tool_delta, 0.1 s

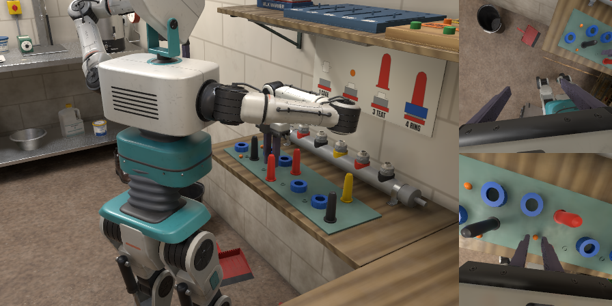R 140 670 1378, 0 100 0, 57 0 -82, 30. L -218 393 1567, 0 100 0, 85 0 -53, 128. Base. Camera 718, 0 42 91, 100 1 0

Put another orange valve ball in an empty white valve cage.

R500500503 B500500500
